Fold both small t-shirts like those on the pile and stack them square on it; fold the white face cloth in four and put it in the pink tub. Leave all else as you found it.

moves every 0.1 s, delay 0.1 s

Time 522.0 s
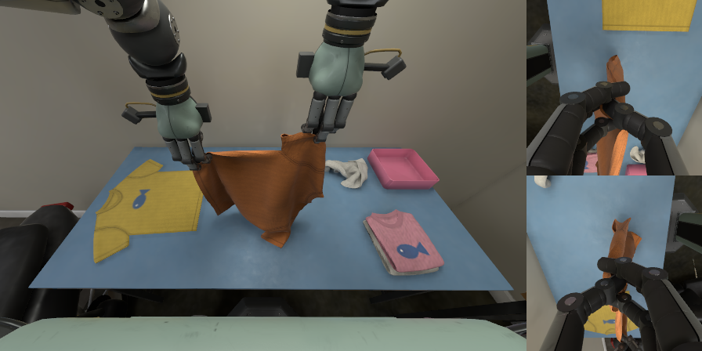C549 R524549328500600505500505400000t500505639i523492640m500517649r477491640e583474273 L460568327500600504500496600000t500496640i523507640m500484649r477506641e398484280 E500549

R501518518503500500500e499508515 L500518517502500500500
R500518519503500501500e498508515 L499518517503500500500
R500520520503500501500 L500519517503500500500
R500520520503500500500 L500520517
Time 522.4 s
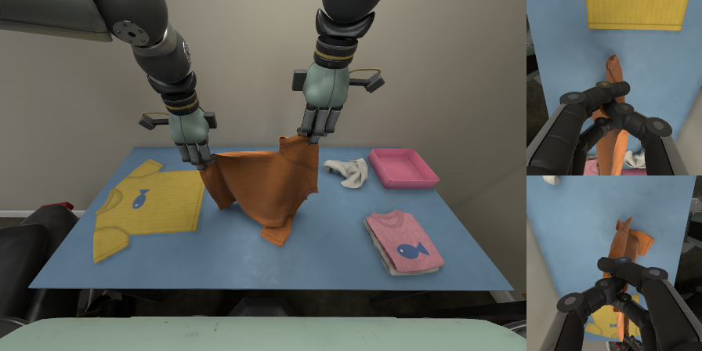C549 R524557337500600509500509400000t500505639i523492640m500517649r477491640e583477279 L460576335500600507500493600000t500496640i523507640m500484649r477506641e399488285 E500549

R501521520503500500500 L500520518502500500500
R501521521503500500500 L500520519503500500500
R501521521503500500500 L500520518503500500500
R500520520503500500500 L500519518503500500500e507508513
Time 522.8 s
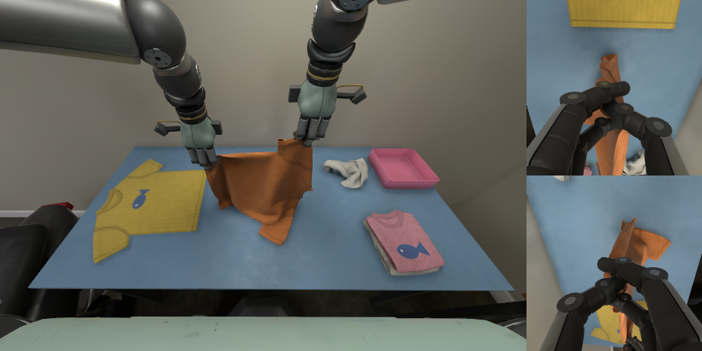C549 R524567346500599513500513401000t500505639i523492640m500517649r477491640e582482286 L460586343500600510500490600000t500496640i523507640m500484649r477506641e402492291 E500549

R500521520503500500500 L500519518e508508513
R501521521503500500500 L500519518502500500500
R501520521503500500500 L500519518503500500500
R500519521504500500500 L500518517503500500500
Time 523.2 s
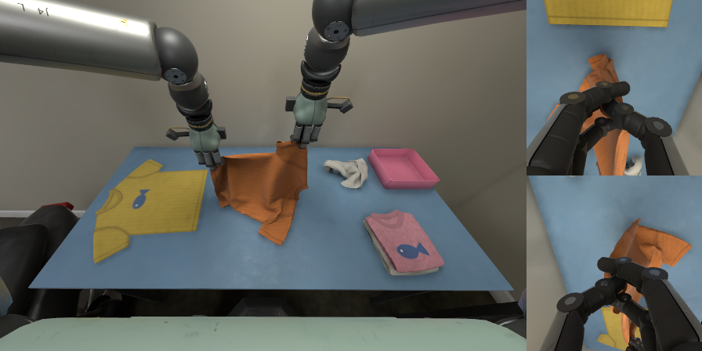C549 R524577356500599516500516401000t500505639i523492640m500517649r477491640e579487292 L460595352500599513500487599000t500496640i523507640m500484649r477506641e404496297 E500549

R500520521504500500500 L500518517503500500500
R501521521504500500500 L500518518503500500500e505517514
R501520522504500500500e496520518 L500518519503500500500e503521516
R501520523504500500500e496521519 L500518518e504520515
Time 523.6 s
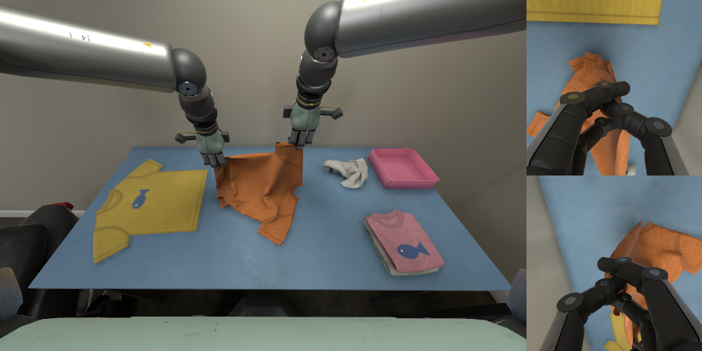C549 R524585366500598521500521402000t500505639i523492640m500517649r477491640e577492299 L460603360500599517500483599000t500496639i523507640m500483649r477506641e407502302 E500549

R501521523503501500500 L500519519503500500500e507516513
R500521523503500500500t500514490 L500519518503500500500e508515512
R500521522504500500500e496525518 L500518518503500500500e506519513
R501521522504500500500 L500518518503500500500e504523513
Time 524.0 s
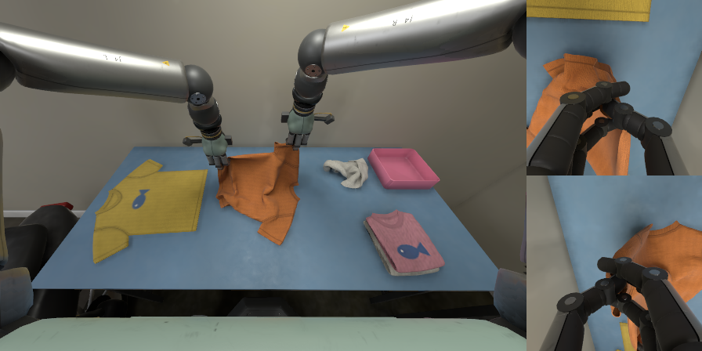C549 R524595377500597526500526403000t500505639i523492640m500517649r477491640e575500305 L460612369500598520500480598000t500496639i523507640m500483649r477506641e409509307 E500549

R502522523504500500500 L500518518e505522512
R501520523504500500500 L499517518503500500500e507517510
R500519522504500500500e494527515 L500516517503500500500
R501519522504500500500 L500515516503500500500
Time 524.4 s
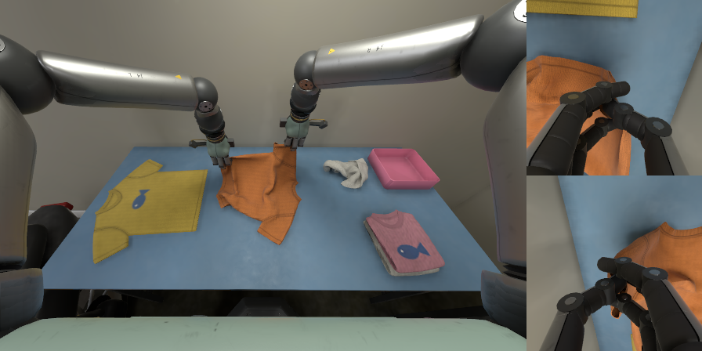C549 R524605388500595531500531405000t500505639i523492640m500517649r477491640e572509311 L460620377500597523500477597000t500496639i523507640m500483649r477506641e411517312 E500549

R501520522504500500500 L500514516503500500500
R500518522504500500500 L501513516503500500500
R501519523503500500500 L500513517503499500500i500501500
R501519524503500500500 L500513518503500500500
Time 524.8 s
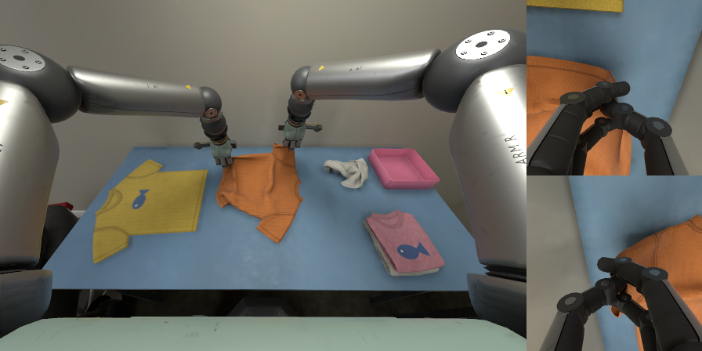C549 R524614398500594535500535406000t500505639i523492640m500517650r477491640e569519316 L460627385499596527500473596000t500496639i523507640m500483649r477506641e414523315 E500549

R500519525504500500500 L500512517503500500500
R501518523504500500500e486530509 L500511516503500500500m500526490e505520506
R501516520503500500500 L499510514503500500500e505520506
R501514516503500500500 L499508511504500500500
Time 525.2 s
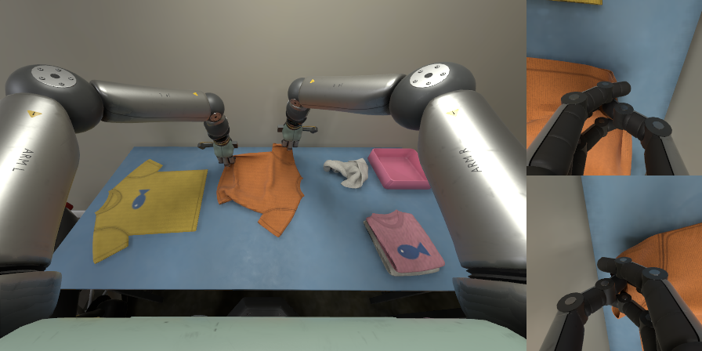C549 R525622409500592539500539408000t500505639i523492640m500517650r477491640e563529320 L460632393500595531500469595000t500496639i523508640m500483649r477506641e417529318 E500549

R500509512504500500500 L500505508504500500500t500485490
R500504505 L500503503r500502499
hold
R501499499
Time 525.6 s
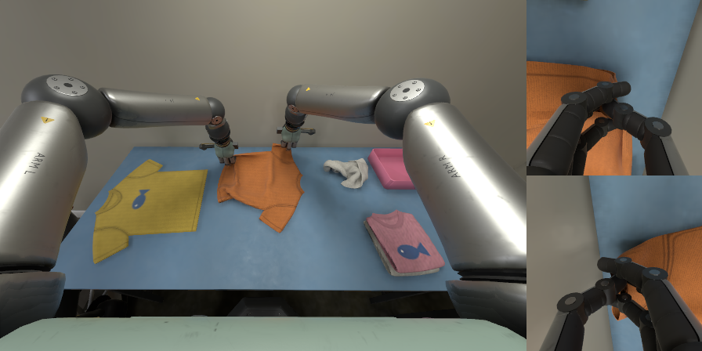C549 R524626414500591542500542409000t500505639i523492640m500517650r477491640e560535321 L460635396499594534500466594000t500495640i523508640m500483650r477506641e418533319 E500549

hold
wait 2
R501493494498500500500 L500494496499500500500
R501487490497500500500 L500489493497500500500
R500481486496500500500 L500485490497500500500
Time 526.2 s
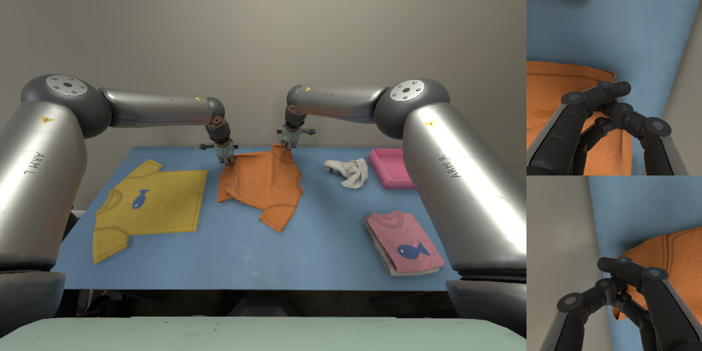C549 R524626413500591541500541409000t500505639i523492640m500517650r477491640e560534321 L460634396499594534500466594000t500495640i523508640m500483650r477506641e418532318 E500549

R500479483495500500500 L500483487497500500500
R500475481496500500500 L500480485496500500500
R500473478496500500500 L500477484496500500500
R501471477495500500500 L500476483497500500500
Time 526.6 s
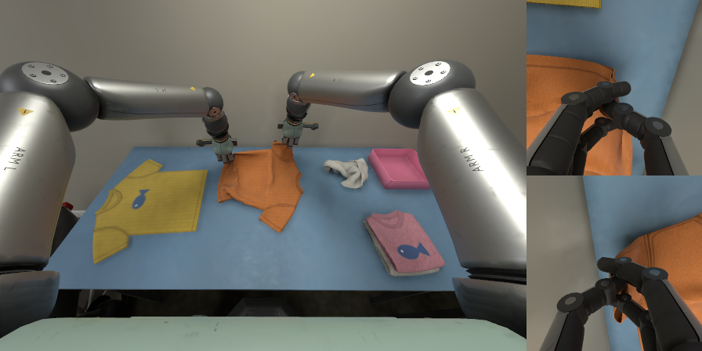C549 R524617407500593536500536407000t500505639i523492640m500517650r477491640e563527319 L460627391500596529500471596000t500495640i523508640m500483650r477506641e416527317 E500549

R501469475495501500500 L500474482497500499500
R500468474495501500500 L500472482497500499500
R500467473495500500500 L500472481496500500500
R500468473495500500500 L501473480496500500500
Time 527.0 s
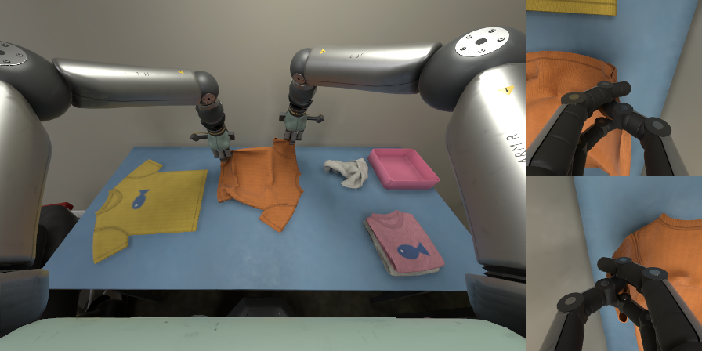C549 R525604397500596530499530404000t500505639i523492640m500517650r477491640e568517316 L460616384501597524500476597000t500495640i523508640m500483650r477506641e412520314 E500549

R500469473496500500500 L501474480496500500500
R501470474496500500500 L500474481496500500500
R500471474495500500500 L500474481497500500500e499484492
R500472475495500500500 L500474480497500500500
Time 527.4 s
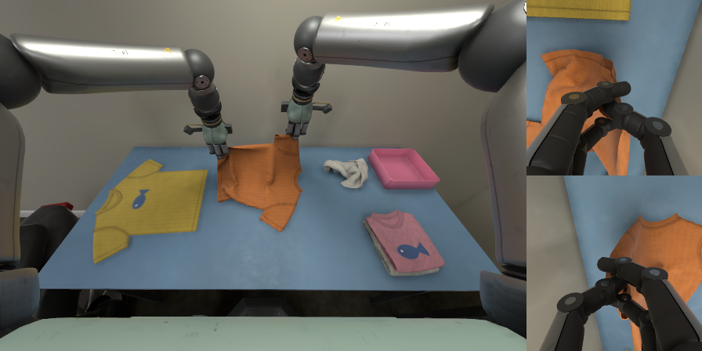C549 R525590385500597524499524403000t500505639i523492640m500517650r477491640e572508311 L460605376501598519500481598000t500495640i523508640m500483650r477506641e409514310 E500549

R500472475496500500500e499478487 L500474480497500500500
R501470475496500500500e497474484 L500473480497500500500r500503499
R500469474496500500500e496474482 L500472480497500500500e501481489
R500469473496500500500e497475481 L500470479497500500500e504476486
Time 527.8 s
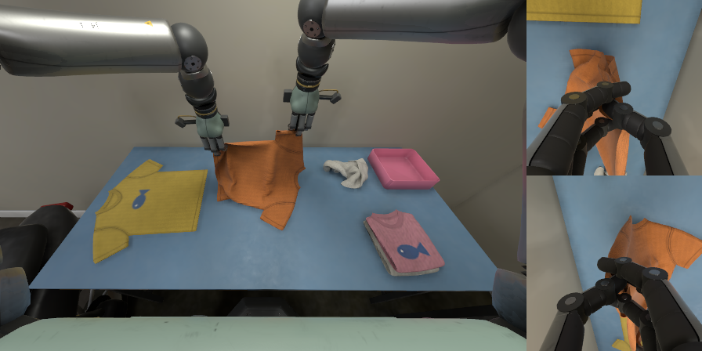C549 R525578375500598518499518402000t500505639i523492640m500517650r477491640e574499305 L460594367500599515500485599000t500495640i523508640m500483650r477506641e407507305 E500549

R500469473497499500500e497478482 L500470479497500500500m500527489e503478486
R501468472496499500500e496477479 L501470478496500500500e504477484
R501469472496500500500e495479479 L500470478496500500500e504478483
R500470472496500500500e496480480 L500470477497500500500e503479483
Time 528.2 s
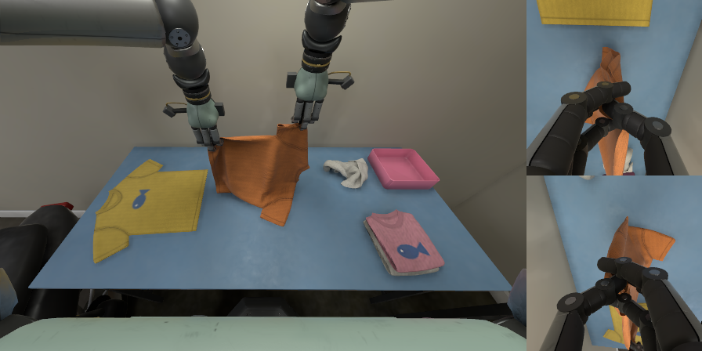C549 R525564363500599513500513401000t500505639i523492640m500517650r477491640e574487295 L460581359501599510500490599000t500495640i523508640m500483650r477506642e407496298 E500549

R500471472496500500500e495481478 L500472477497500500500e504479482
R500473472496500500500e495483479 L500474477497500500500e504482483
R501475472496500500500 L500475477497500500500e502486484
R501479473496500500500 L501478477497500500500e503484483
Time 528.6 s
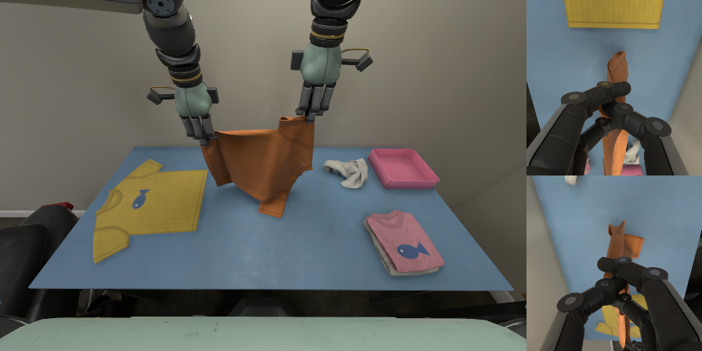C549 R525552351500600507500507400000t500505639i523492640m500517650r477491640e573479285 L459568349501600506500494600000t500495640i523508640m500483650r477506642e407487289 E500549

R500481474497500500500e496486480 L501481477497500500500e504485482
R500485474497500500500e496487479 L500485477497500500500
R500488473497500500500 L499488477497500500500
R500491473497500500500 L500491476
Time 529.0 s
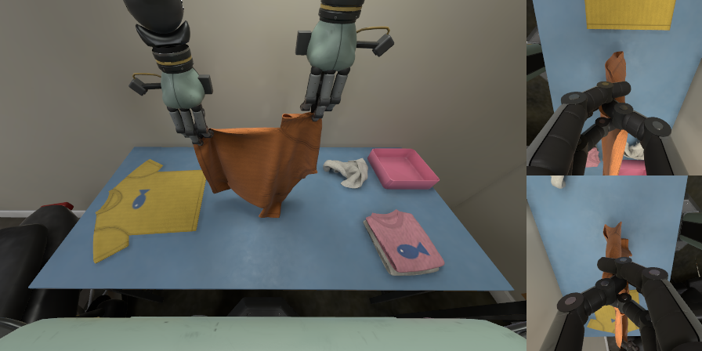C549 R525544340500600502499502400000t500505639i523492640m500517650r477491640e573473276 L459560339501600502500498600000t500495640i523508640m500483650r477506642e407481281 E500549

R501494473 L501493475
R501495471 L500493473
R501494470 L500493471
R500494469 L500494470
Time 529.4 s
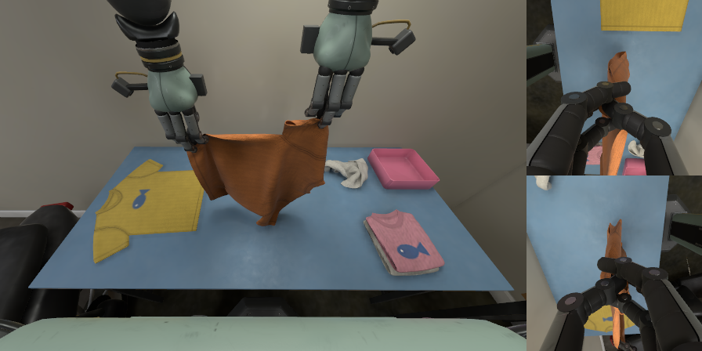C549 R525541328500600500499500400000t500505639i523492640m500517650r477491640e578471270 L459557328500600500500500600000t500495640i523508640m500483650r477506642e402480276 E500549

R500495469 L500495469e490498486
R500496470 L500495470
R500496471 L500495470
R500496471 L500496471
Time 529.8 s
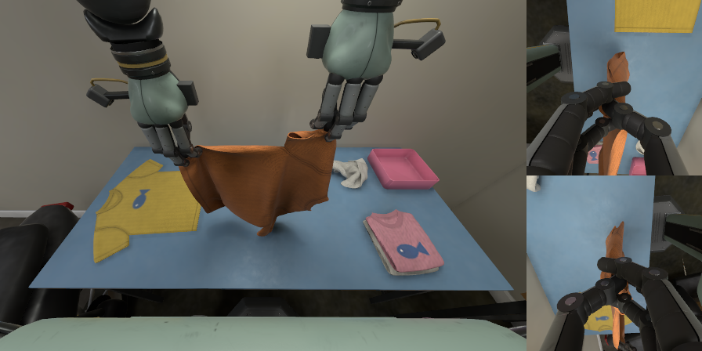C549 R525539315500600500499500400000t500505639i523492640m500517650r477491640e585471265 L459555316500600501500499600000t500495640i523508640m500483650r477506642e397480270 E500549

R500497472e510500488 L500496472
R501497474 L500496474
R501497476 L501496475
R500497479 L501497478
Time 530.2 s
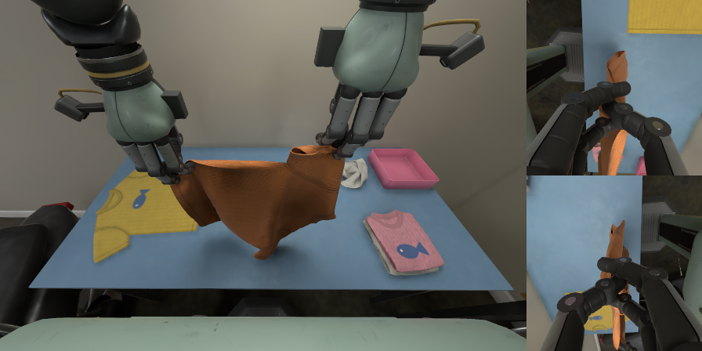C549 R525538303500600500499500400000t500505639i523492640m500517650r477491640e590472260 L459553304500600501500499600000t500495640i523508640m500483650r477506642e392480265 E500549

R500497481 L500498481
R500498484 L500498484
R501499487 L500498487
L500498492
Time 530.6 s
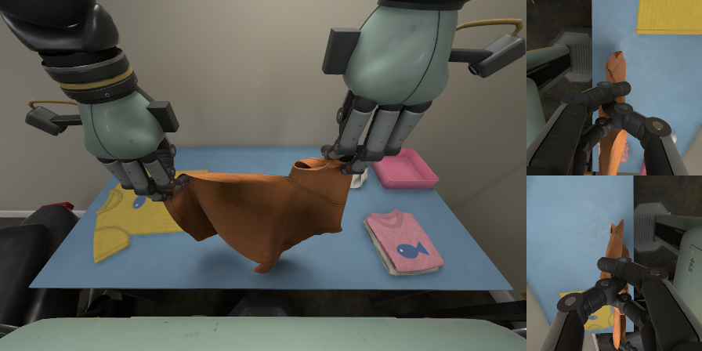C549 R525537296500600500499500400000t500505639i523492640m500517650r477491640e593472257 L459552296500600500500500600000t500495640i523508640m500483650r477506642e389481261 E500549

R500499497
hold
hold
L500500499
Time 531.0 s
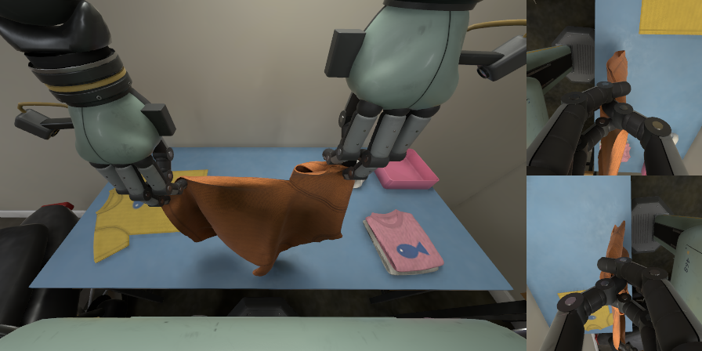C549 R525537294500600500499500400000t500505639i523492640m500517650r477491640e594472257 L459552294500600500500500600000t500495640i523508640m500483650r477506642e388481261 E500549

hold
hold
hold
hold
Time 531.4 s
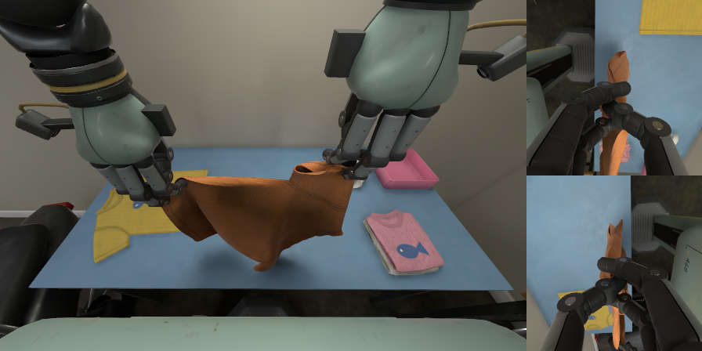C549 R525537294500600500499500400000t500505639i523492640m500517650r477491640e594472257 L459552294500600500500500600000t500495640i523508640m500483650r477506642e388481261 E500549

hold
hold
hold
hold
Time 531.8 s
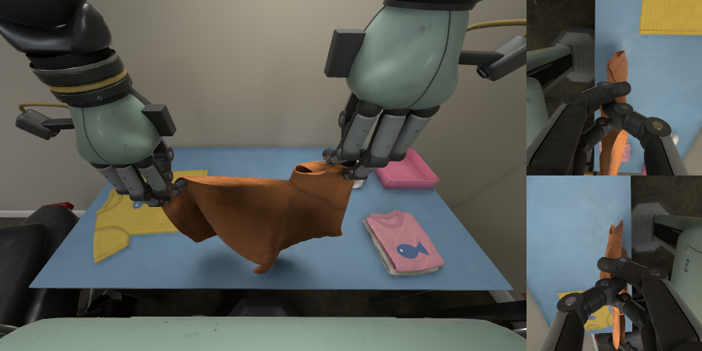C549 R525537294500600500499500400000t500505639i523492640m500517650r477491640e594472257 L459552294500600500500500600000t500495640i523508640m500483650r477506642e388481261 E500549

hold
hold
hold
hold
hold
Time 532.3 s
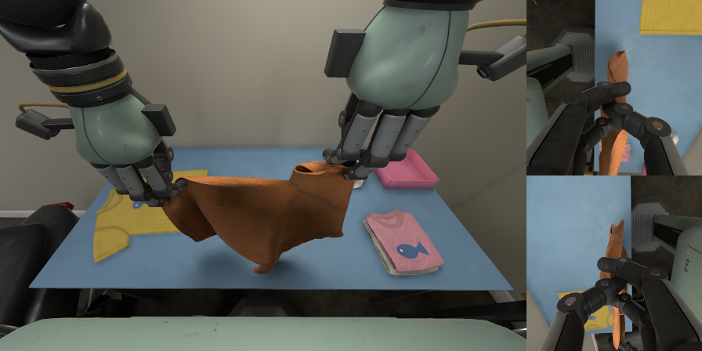C549 R525537294500600500499500400000t500505639i523492640m500517650r477491640e594472257 L459552294500600500500500600000t500495640i523508640m500483650r477506642e388481261 E500549

hold
hold
hold
hold
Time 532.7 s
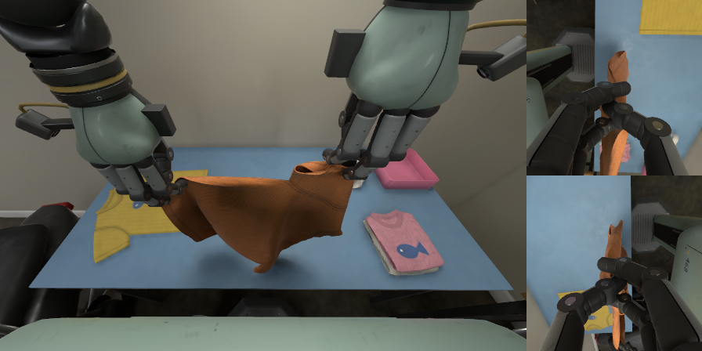C549 R525537294500600500499500400000t500505639i523492640m500517650r477491640e594472257 L459552294500600500500500600000t500495640i523508640m500483650r477506642e388481261 E500549

hold
R499498499
R498497499
R497495499 L500500498
R496494499
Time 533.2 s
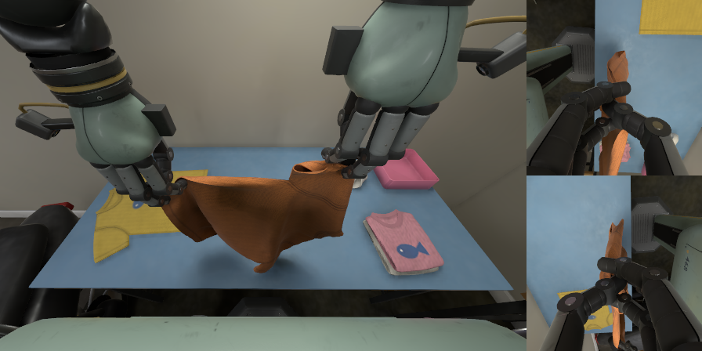C549 R525536294500600500499500400000t500505639i523492640m500517650r477491640e593472256 L459552294500600500500500600000t500495640i523508640m500483650r477506642e388481261 E500549

R495494499500499500500
R494494498
R494494498
R495494499
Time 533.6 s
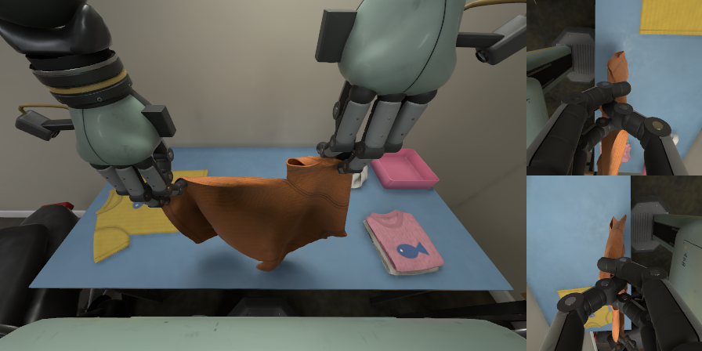C549 R522533294500600500500500400000t500505639i523492640m500517650r477491640e590471256 L459552294500600500500500600000t500495640i523508640m500483650r477507641e388482261 E500549

R497495499
R498497499
R499498499
hold
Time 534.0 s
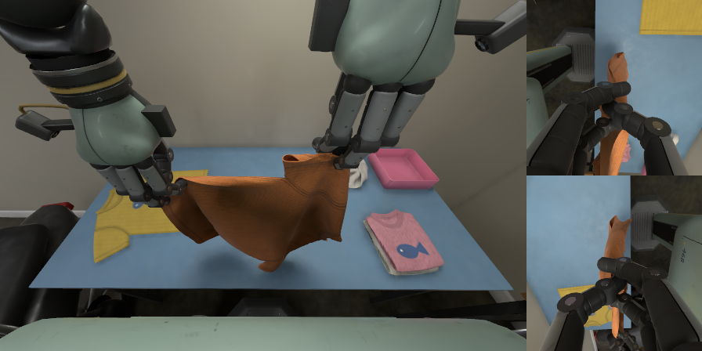C549 R521532294500600500500500400000t500505639i523492640m500517650r477491640e588470255 L459552294500600500500500600000t500495640i523508640m500483650r477507641e388482261 E500549

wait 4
R501500499
hold
R500500499
hold
hold
hold
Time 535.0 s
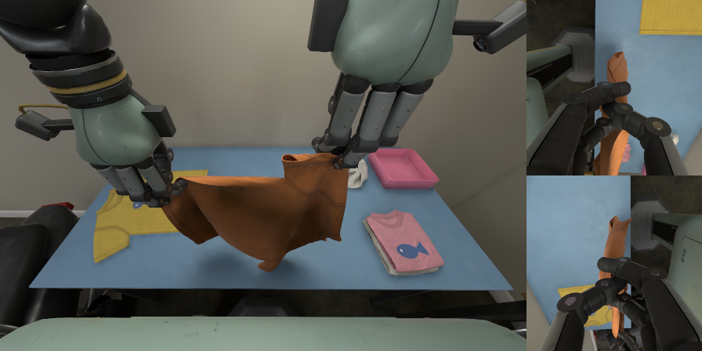C549 R521532294500600500500500400000t500505639i523492640m500517650r477491640e588470256 L459552294500600500500500600000t500495640i523508640m500483650r477507641e388482261 E500549

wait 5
R501503503501500501500 L501503504
R501506507 L501506508
R502510512 L501509513
R502512515e499502509 L500511516
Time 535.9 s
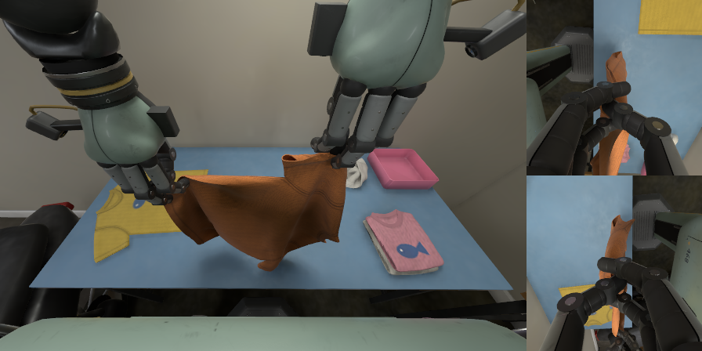C549 R521533296500600500500500400000t500505639i523492640m500517650r477491640e589471258 L459553296500600500500500600000t500495640i523508640m500483650r477507641e389482263 E500549

R501513516 L499512517
R500514516 L500514517
R501516516 L500515516
R501517517 L500516517
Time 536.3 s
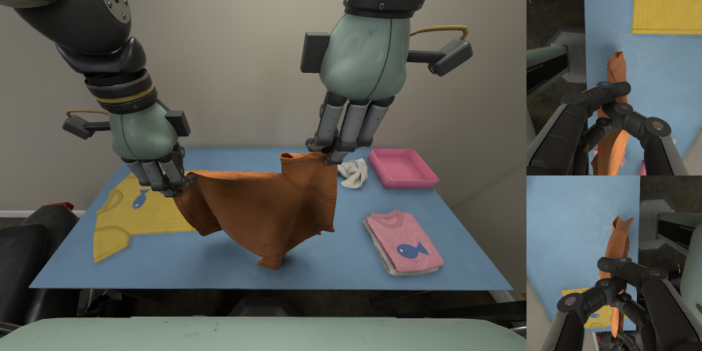C549 R521539303500600500500500400000t500505639i523492640m500517650r477491640e588472262 L459559303500600500500500600000t500495640i523508640m500483650r477507641e390483268 E500549

R501518517 L500518517
R501519517 L501519517500500501500
R500517518 L500517517
R500515520 L500515518
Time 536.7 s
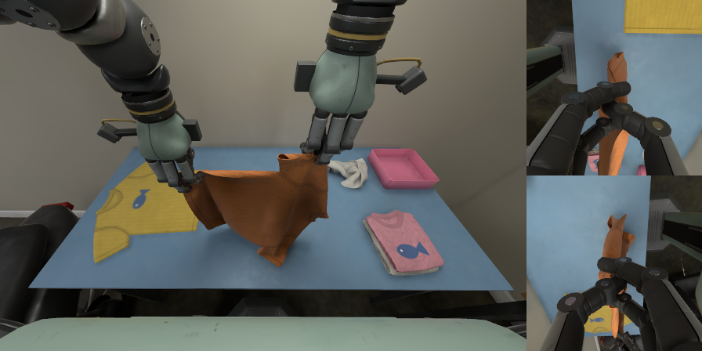C549 R521548311500600500500500400000t500505639i523492640m500517650r477491640e588475270 L459567311500600499500501600000t500495640i523508640m500483650r477507641e393486275 E500549

R500513522502500500500 L500513521502500500500e507504512
R500511523 L500511523503500500500e508503511
R501510525503500500500 L500510525503500500500e508503512
R501510528 L500509527503500500500
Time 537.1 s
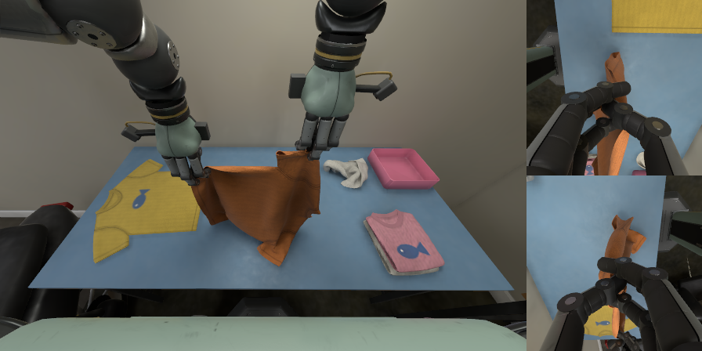C549 R521554321500600501500501400000t500505639i523492640m500517650r477491640e585477276 L459574321500600501500499600000t500495640i523508640m500483650r477507641e395487281 E500549

R501509529503500500500e488503512 L500508528
R501509530503501500500e488503512 L500508529502500500500
R501507527503500500500 L500507527503500500500
R500506523503500500500 L500506523503500500500
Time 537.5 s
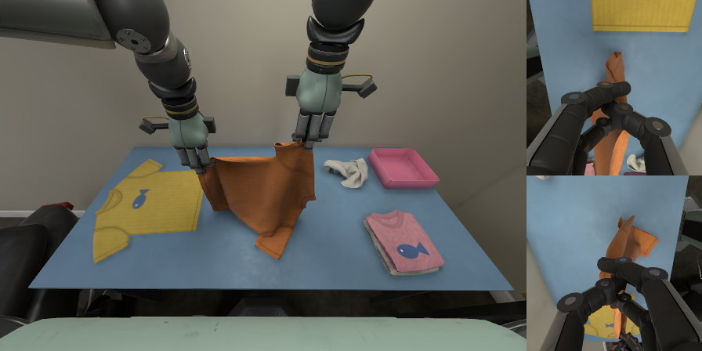C549 R521559335500600505500505400000t500505639i523492640m500517650r477491640e581478281 L459578334500600504500496600000t500495640i523508640m500483650r477507641e400489287 E500549

R500504519503500500500 L501505518503500500500
R500503513503500500500 L501503513503500500500
R501501506 L500501506
R501500501
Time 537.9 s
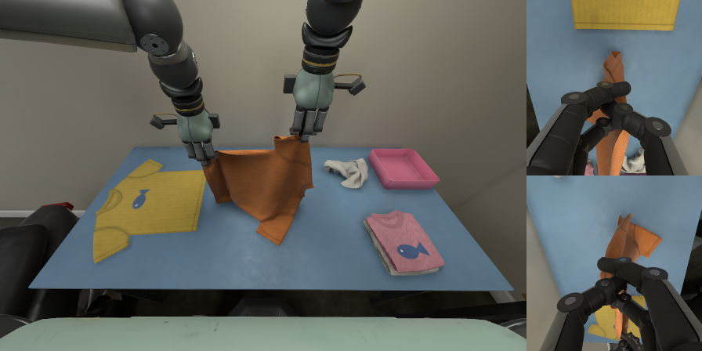C549 R521561344500600509500509400000t500505639i523492640m500517650r477491640e578480285 L459581343500600508500492600000t500495640i523508640m500483650r477507641e402491290 E500549

hold
hold
hold
hold
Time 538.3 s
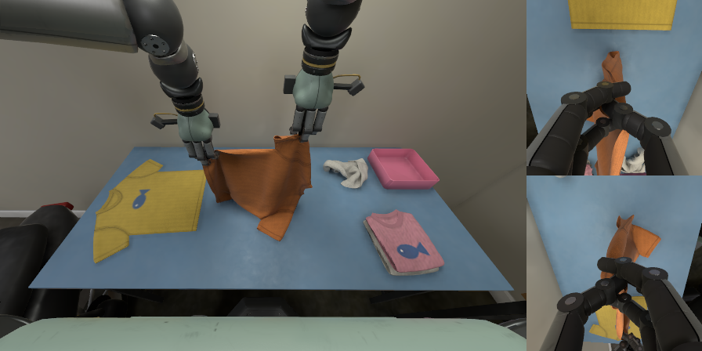C549 R521561344500600509500509400000t500505639i523492640m500517650r477491640e578480285 L459581343500600508500492600000t500495640i523508640m500483650r477507641e402491291 E500549

hold
L500499499
hold
hold
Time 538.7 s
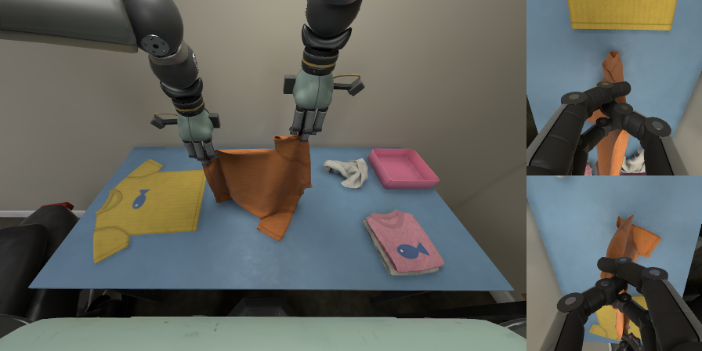C549 R521561344500600509500509400000t500505639i523492640m500517650r477491640e578480285 L459581343500600508501492600000t500495640i523508640m500483650r477507641e402491290 E500549

hold
hold
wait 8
R500494497499500500500 L501494497
R500488494498500500500 L501488495499499500500
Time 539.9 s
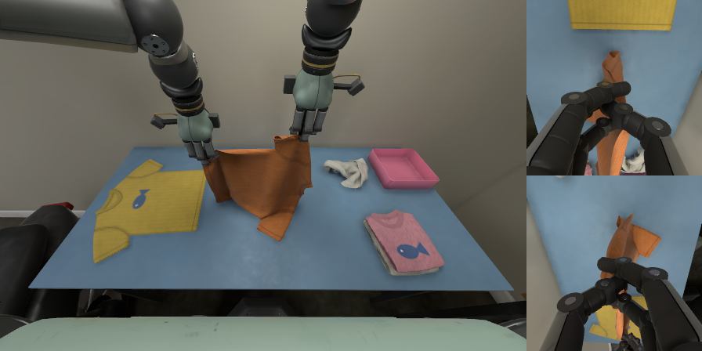C549 R521561344500600509500509400000t500505639i523492640m500517650r477491640e578480285 L459581343500600508500492600000t500495640i523508640m500483650r477507641e402491290 E500549

R500483492498500500500 L500483493498499500500
R501480491498500500500 L500479492498500500500
R500477490498500500500 L500476491498500500500e504489490
R500475489498500500500 L500474490498500500500e504488488
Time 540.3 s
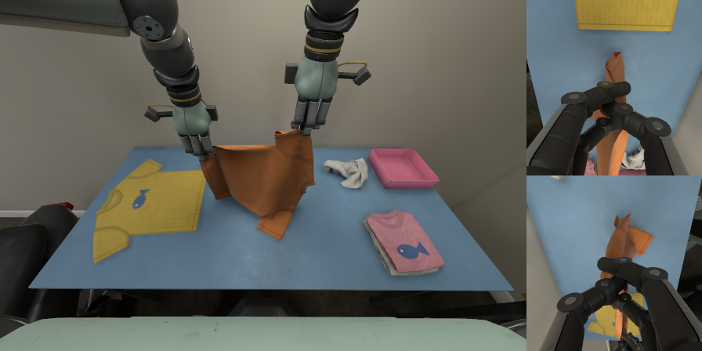C549 R521555342499600506500506400000t500505639i523492640m500517650r477491640e577478282 L459574341500600506500494600000t500495640i523508640m500483650r477507641e402489288 E500549

R500475488498500500500 L501474489498500500500
R501475487498500500500 L501474488498500500500
R501477487498500500500 L500476488498500500500e506487486
R501479487498500500500 L500479487498500500500e508485482
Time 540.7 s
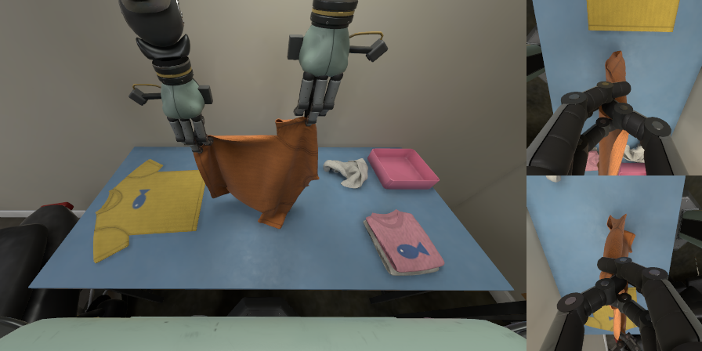C549 R521544337499600503500503400000t500505639i523492640m500517650r477491640e574473276 L459563337500600503500497600000t500495640i523508640m500483650r477507641e404483282 E500549

R500483485498500499500 L500482487498500500500e506488485
R500487485498500499500 L500487486498500500500e502493491
R500491484e497493486 L500491485
R500494483e502493482 L500494484
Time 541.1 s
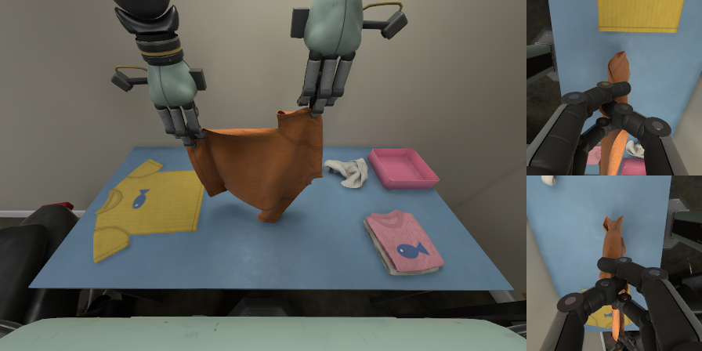C549 R521536331500600501500501400000t500505639i523492640m500517650r477491640e571470271 L459555332500600501500499600000t500495640i523508640m500483650r477507641e405478276 E500549

R501495480e506495485 L501495481
R501495477e509498488 L501495477
R500495475e511499489 L501495475
R500496475e512499490 L500496475
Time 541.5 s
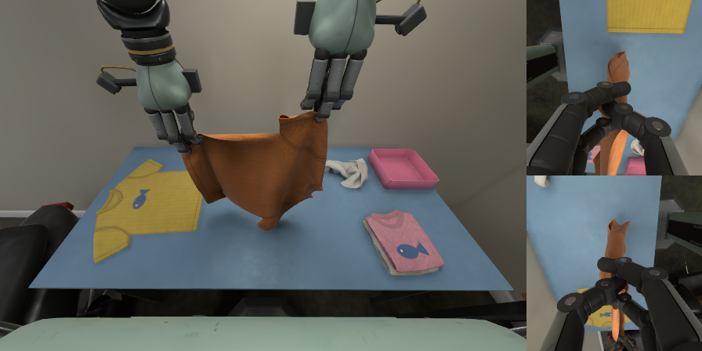C549 R521534323500600500500500400000t500505639i523492640m500517650r477491640e574468264 L459553324500600500500500600000t500495640i523508640m500483650r477507641e402478271 E500549

R500496474e512500490 L500496474
R500496473e512501490 L500497474
R501497473e512501490 L501497474
R501497474e512501490 L501497474
